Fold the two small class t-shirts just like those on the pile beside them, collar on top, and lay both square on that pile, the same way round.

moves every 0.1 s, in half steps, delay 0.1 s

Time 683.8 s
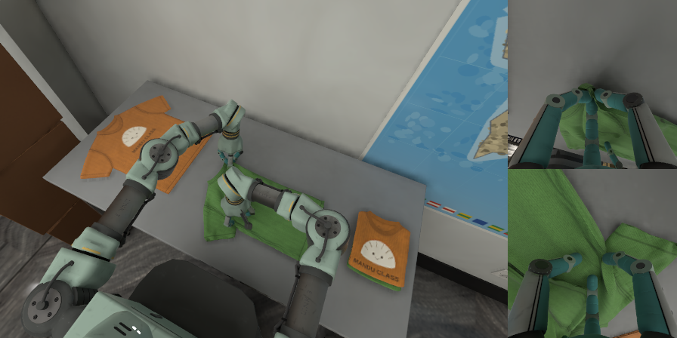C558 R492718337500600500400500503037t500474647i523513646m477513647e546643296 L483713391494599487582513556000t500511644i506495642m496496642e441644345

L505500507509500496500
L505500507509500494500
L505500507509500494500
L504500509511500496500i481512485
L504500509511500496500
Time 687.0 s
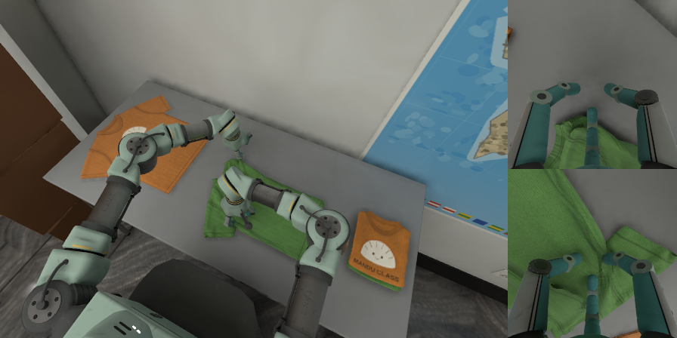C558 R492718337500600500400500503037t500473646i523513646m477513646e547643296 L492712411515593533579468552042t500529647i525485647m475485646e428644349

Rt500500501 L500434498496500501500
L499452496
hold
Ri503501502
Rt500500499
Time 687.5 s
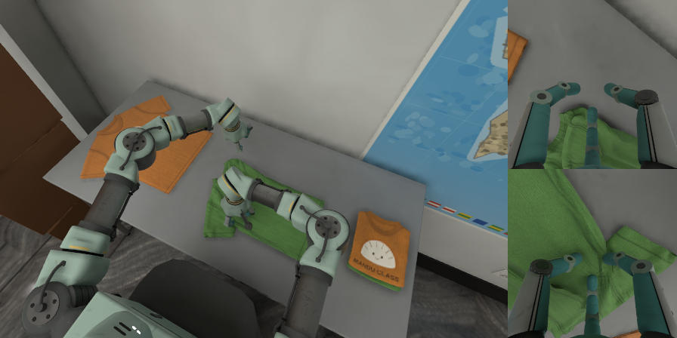C558 R492718337500600500400500503037t500474647i523514646m477513646e547643296 L492702411515594531580470552042t500529647i525485647m475485646e428638348

hold
R501500496 L499494494500502502500t500498500i498501500m502502500
R501488496i504501501 L488484479499512504500t500496499i495502499m504502499
R503470496 L477472461499522506500t500498500i498501500m502501500
R510448490502502500500 L466462446498532508500t500496499i495503498m504502499
R522430484502504500500i500500499 L465460440496534507500t500492498i491506497m509505497
R538430473500508500500i498499499 L466460438496536509500t500501501i501500501m499500501
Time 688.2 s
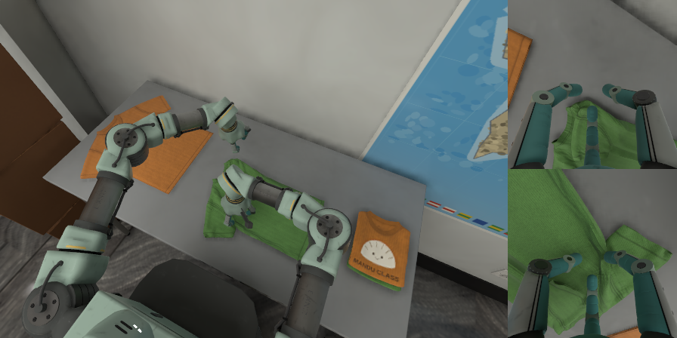C558 R492715337500600500400500503039t500474646i526514648m477513646e547641295 L489699406515594529585472544035t500526646i522487646m478487646e422634349

R554438466500508500500i497499499 L468464436496534509500
R566450458500508500500 L468466436496536509500t500505501
R570458455500508500500 L468470434496534509500t500502500
R571464453500508500500 L471470433496536507500i501499500
R571468453498508500500 L471474431496536507500
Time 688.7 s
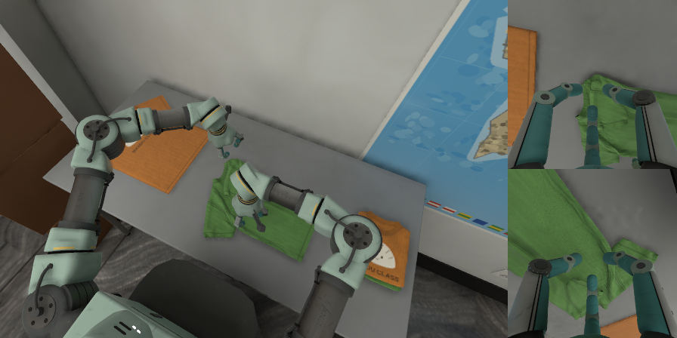C558 R503702331500600501400500508037t500474646i523513647m477513646e558632288 L482692393516596523595479521036t500526647i522487647m477487647e410626348

R573472453498508500500 L471476431496536509500
R575476452498508500500 L473478429496534509500
R577480452500510500500 L476480428496534509500
R577482452500508500500 L476482428496534509500
R577484452500508500500 L478486426496536509500
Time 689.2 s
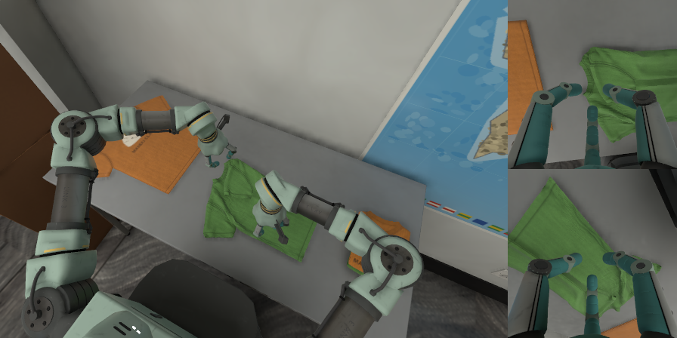C558 R518697321500600500401500514037t500474646i523513647m477513646e572629276 L476687379515597517599485496037t500526647i523487647m477487647e401621346

R575488452500508500500 L478488426496536509500
R575492450500508498500 L478492426496534507500
R575494450500508498500 L480492427496534507500e487482491
R577496450498508498500 L482494425496534507500
R577500452498508500500 L483496423496536509500
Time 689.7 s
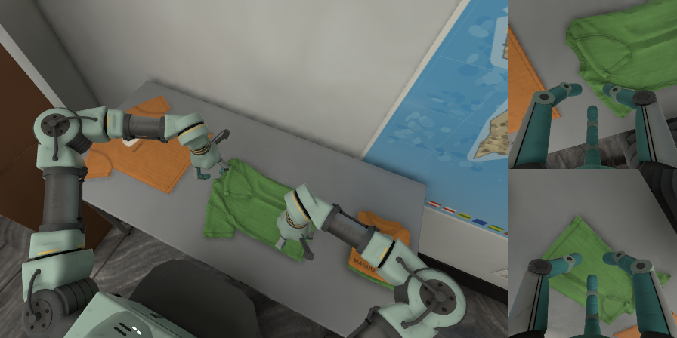C558 R535695311500600501402500520037t500474646i523513647m477513646e584628261 L472685363513599511595491471037t500526647i523487647m477487647e396617344

R573510453500508500500 L485500423496536509500
R566520458500508500500 L487504424496536509500
R545518470 L489506424496534509500
L489508424496534507500
L491512425496534507500
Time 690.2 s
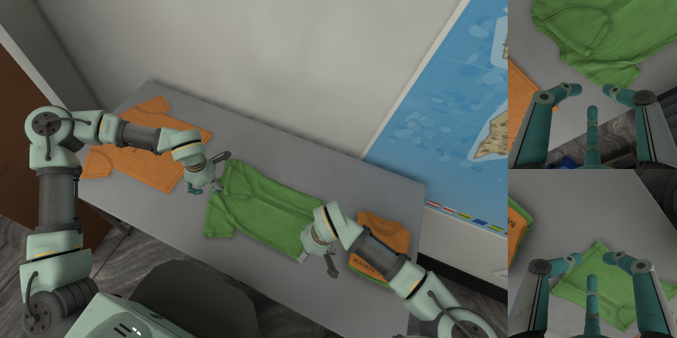C558 R550697302500600500403500526037t500474646i523513647m477513646e592630246 L469686347508600506585496448037t500526647i523487647m477487647e395614342

L492516427496534507500
L496520428496536509500
L498524428496536509500
L504530429496536509500
L507532436496532507500
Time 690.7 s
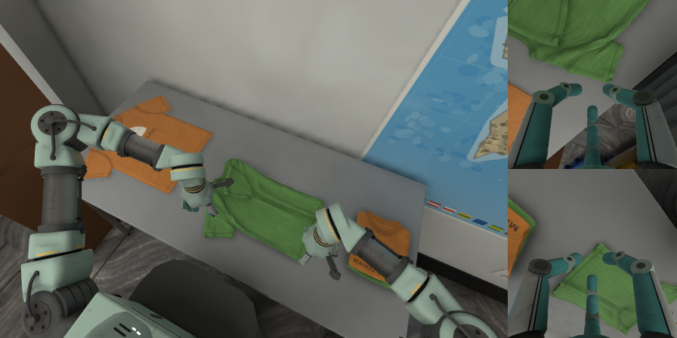C558 R550698302500600500403500526037t500474646i523513647m477513646e592630246 L468690332503600502569499428037t500526647i523487647m477487647e399613343

L507524456497524505500
hold
L499502494
hold
hold
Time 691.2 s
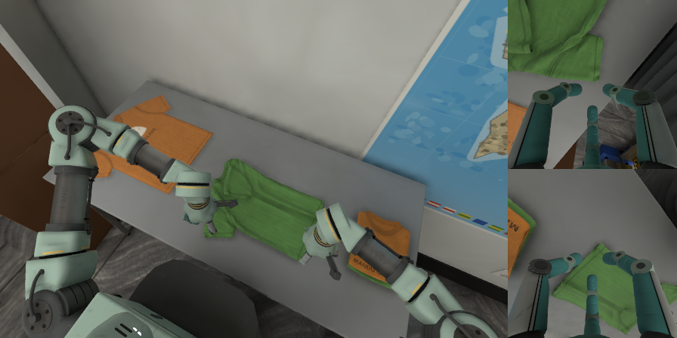C558 R551698302500600500403500526037t500474646i523513647m477513646e592630246 L469695323499600500557500418037t500526647i523487647m477487647e405615344

hold
hold
R498498500
R496498499
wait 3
R492516498 L497520495502510498500
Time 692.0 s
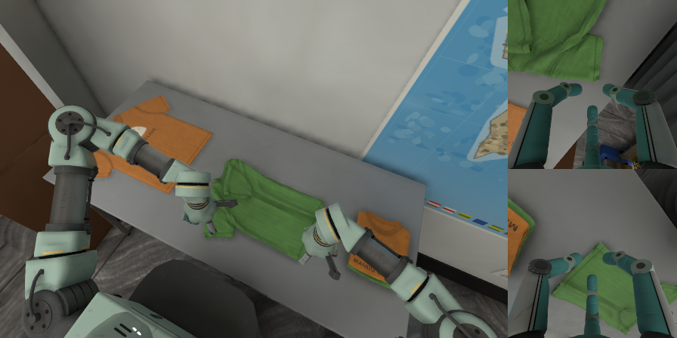C558 R550698302500600500403500526037t500474646i523513647m477513646e592630246 L469695323499600500557500418037t500526647i523487647m477487647e405615344

R486536499502498500500 L496542491502520498500
R482552500502496500500 L492562488503528496500
R482556500504494501500e499528514 L492566490502530498500
R480556500504494501500e499528514 L492566490503530496500
R480554500504494501500e496532518 L492564488503530496500
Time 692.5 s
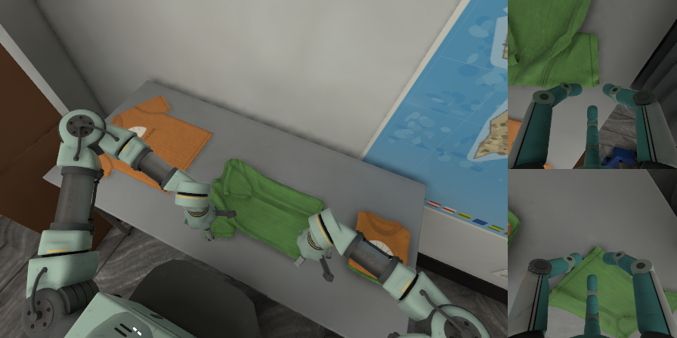C558 R548707302500600501403499524037t500474646i523513647m477513646e592635248 L468705322501600501544501410037t500526647i523487647m477487647e407620346

R480554500 L492564488503530496500
R482550500502496500500 L492560490502528498500e519532508
R486536499502496500500 L495544493502520498500
hold
hold
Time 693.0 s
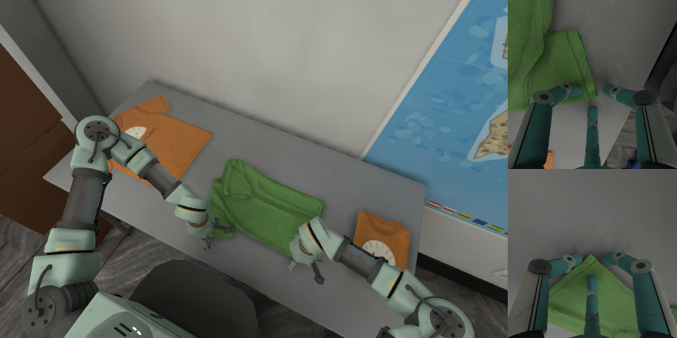C558 R544717303499600503402498521037t500474646i523513647m477513646e591641251 L467717320502600503525502403037t500526647i523487647m477487647e410627348

R498498498
hold
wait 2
R498500500 L498500500
R498502500
R498504500 L498502498
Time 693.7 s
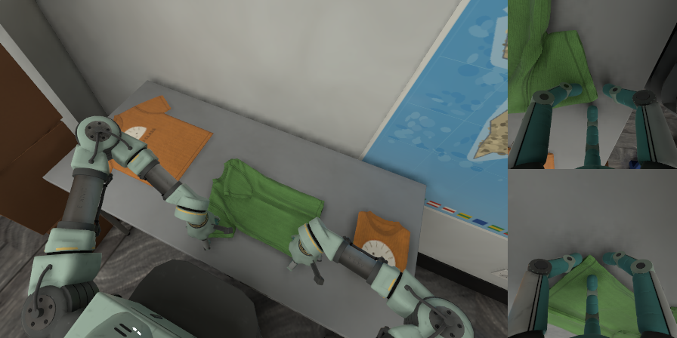C558 R544718302499600503402498520037t500474646i523513647m477513646e591642251 L467718320503600503525502403037t500526647i523487647m477487647e410627348

L498502498
R498504498 L498504498
R498504498 L498504500
L498504500
hold
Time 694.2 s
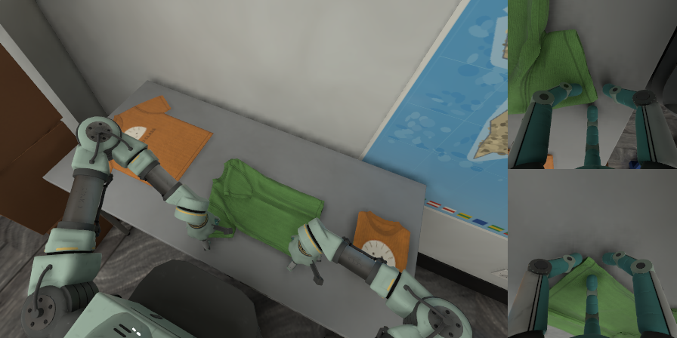C558 R544719302499600503402498520037t500474646i523513646m477512646e591642251 L467718320503600503525502403037t500527647i523487647m477487646e410628348

Rm500501501
R500502500t500500501
hold
Ri500501501m501502501
Lm500499500
Rt500499500
Rm500501500
Rt500504500i496498500m504498500 Lt500496500i497502500m503501500
Rt500505500m505497500 L500504500i496502500m504502500
R498502500t500505500i495498500 L500502500t500495500i496502500
R498502502t500505500i495498500m504497500 L502502500t500496500i496502500m504502500
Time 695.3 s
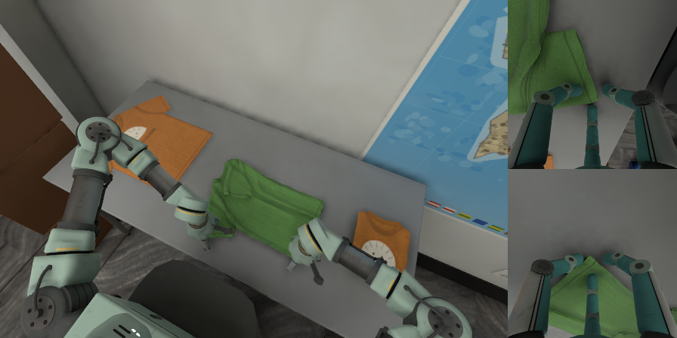C558 R544718303499600503402498520031t500477647i521512647m480512647e591642251 L467718320503600503525502403032t500524646i521488646m479488646e410628348

R498502502t500505500i496498500m504497500 L502502500t500496500i496502500m503502500
R498502502t500505500i496498500m504498500 L502502502t500496500i496502500m503502500
R498502502t500505500i496497500m504498500 Lt500496500i497502500m503502500
R498502502t500505500i496497500m504498500 L500502502t500496500i497502500m504502500
R498502502t500505500i496498500m504498500 L500502500t500496500i497502500
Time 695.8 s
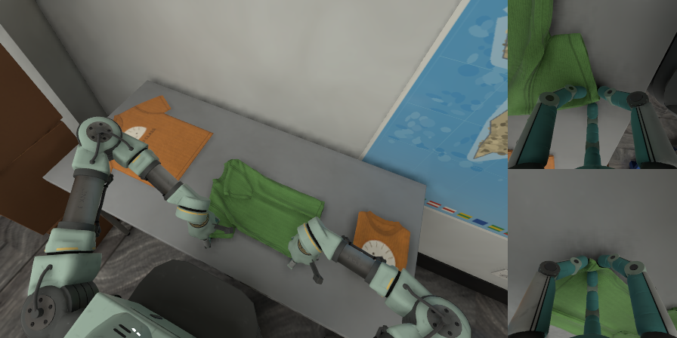C558 R544718303499600503402498520017t500484647i515509647m486508646e591642252 L468718321503600503525502403020t500518646i516491646m483491646e410628348

R498502502t500505500i495498500m504498500 L502502500t500496501i497502501m504502501
R498502502t500505500i495498500m503498500 L502502500t500496501i497502501
R498502502t500505500i496497500m503498501 Lt500496500i497502500m504502500
R498504502t500506500i495497500m504498501 L502504502t500495500i496503500m505503500
R498504502t500506499i495497499m504497500 Lt500494500i496503500m505503500
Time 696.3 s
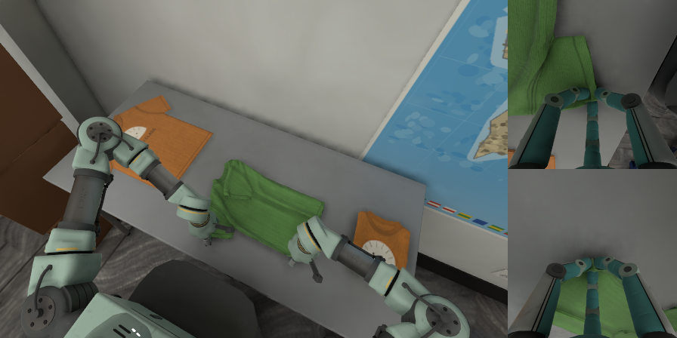C558 R543718304499600504402498520006t500490647i510506647m490506647e591642252 L468718321503600503525502403010t500512647i511493646m488493647e411628348

R498504502t500502499i494496499m500499499 L502502502m505502500
R498504502t500505498i496498498m503498498 Lt500494499i496503500m506503499
Rt500513493i485492491m514491492 Li495503500m506503499
R500502502t500522487i475486481m524486483 Lt500497499m503501499
Rt500527482i469482474m530482476 L500502500t500488494i488507493m514508492
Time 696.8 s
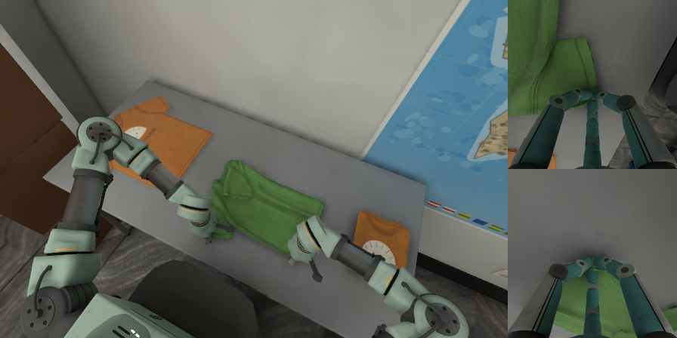C558 R543718304499600503402498520004t500491648i509505648m491506647e591642253 L468718322503600503525502403003t500509648i508495648m491495648e411628348

R498502500 Lt500478487i478513483m525513482
Lt500472481i470517474m532518473
Rt500526483 Lt500472482
R498502498 Li471518475
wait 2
R498496498 L497494495
R497490495 L495486493
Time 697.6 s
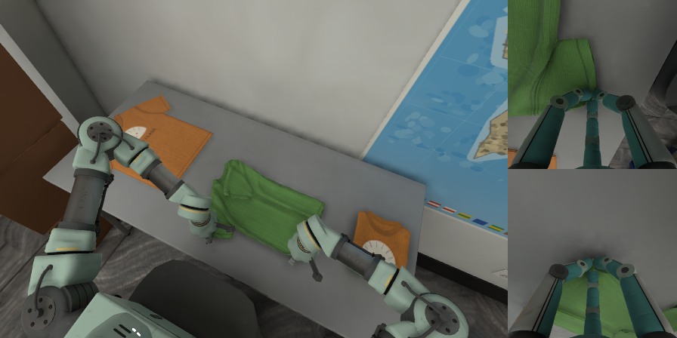C558 R543718305499600503402498520002t500492648i509505648m492506647e591642253 L469718322503600503525502403001t500508648i507495647m492495648e411628348

R497484495 L493480493
R495482493 L494476491
R494482491500502500500 L493476486500496500500
R491486486498504500500 L492476480500492502500
R491486484498506500500 L491478476498490502500
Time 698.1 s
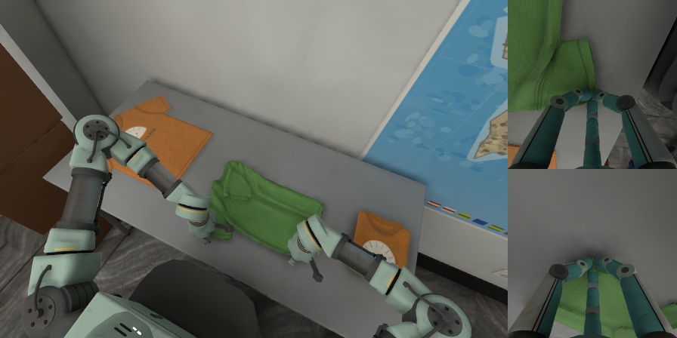C558 R543716304499600503402498520002t500492648i509505648m492506647e591641252 L468715320503600503525502403001t500508648i507495647m492495648e410626348

R489488484498506500500 L489478473498490502500
R489486484498506500500 L489478473498490502500
R489488484498506500500 L487478473498490502500
R489486482498506500500 L489478473497490504500
R489488482498506500500 L489480473498490502500
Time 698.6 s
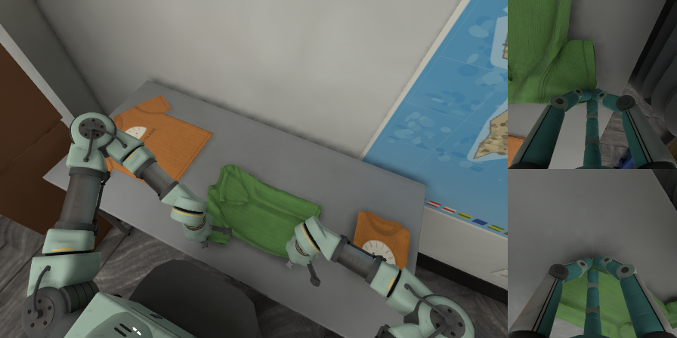C558 R541714301499600502403499525002t500492648i509505648m492506647e591640252 L466710315501600502533501405001t500508648i507495647m492495648e410623347

R489488484496506499500 L489480473498490502500
R491488484 L489480475498490502500
R492490488 L491484482
hold
hold
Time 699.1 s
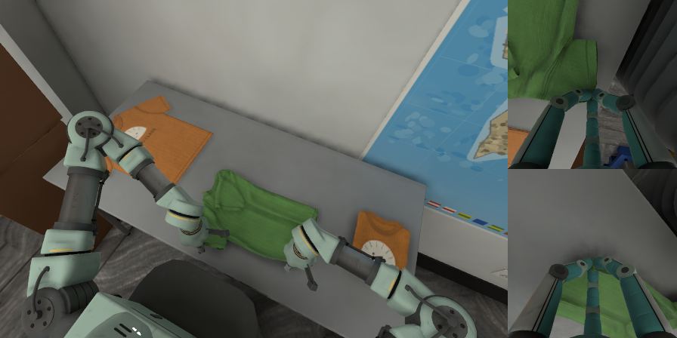C558 R539712297500600500404500528002t500492648i509505648m492506647e591639252 L464707310500600500539500408001t500508648i507495647m492495648e410621347

hold
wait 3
R498498500500502500500 L500496500
R500498502496502501500 L504478509498498502500
R499496504491502504500 L508460520495498503500
R503492507487500505500 L511446527493498505500
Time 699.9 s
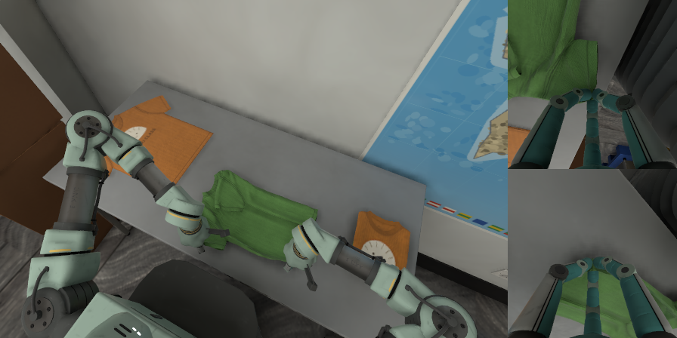C558 R539712297499600499404500529002t500492648i509505648m492506647e591639252 L464705311499600499540499408001t500508648i507495647m492495648e410621346

R502486509484500507500 L513448529491500504500
R506482511484500507500 L514450531489500504500
R507480516484500507500 L516456534489500504500
R507480516484500507500 L517458536491500504500
R507482518482500509500 L519462538491500504500
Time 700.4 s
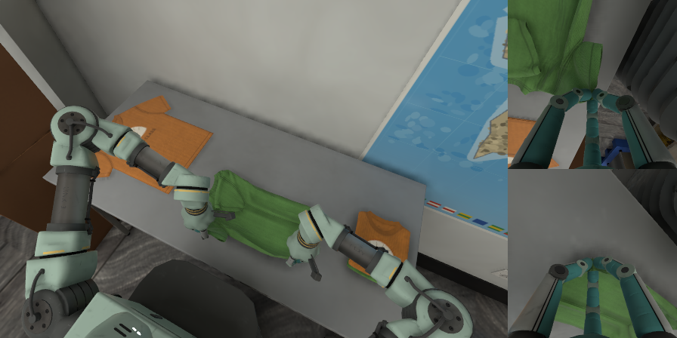C558 R540709300494599487404498529002t500492648i509505648m493506647e589638254 L467695318496600492540494409001t500508648i507495647m492495648e406616344

R509484518482500509500 L518464540491500504500
R508484520484500509500 L520466543491500504500
R508486520484500507500 L520470545491500504500
R508486520484500507500 L521474547491500504500
R510490520484500507500 L521480547491500504500
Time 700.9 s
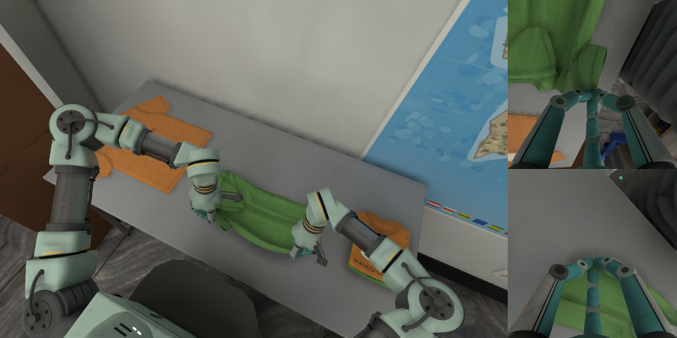C558 R542706304488596475404496529002t500492648i509505648m493506647e586636259 L471688327493599485541489409001t500508648i507495647m492495648e407613344

R510492520484500507500 L523484549491500504500
R510494520484500507500 L523488549491500504500
R510496522484500507500 L522490551491500504500
R510496522482500507500 L523494549491500504500
R510498522482500509500 L525496550491500504500
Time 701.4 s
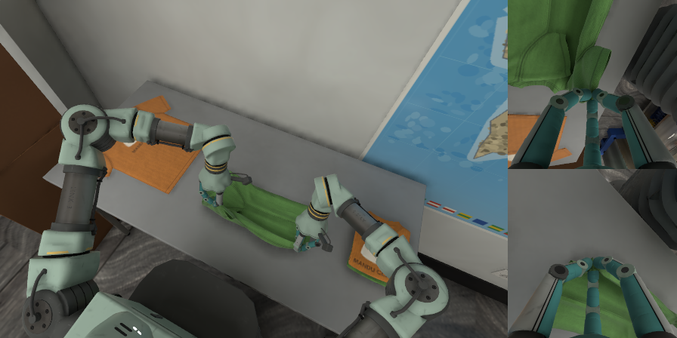C558 R544705308483592464405494530002t500492648i509505648m493506647e582635265 L476685337490597478541484410001t500508648i507495647m492495648e413613344

R510500522482500509500 L525502550491500506500
R510502522484500507500 L522506551491500506500
R510504520484500507500 L523510549491500504500
R510504520484500507500 L521514549491500504500
R510506520484500507500 L521518547491500504500
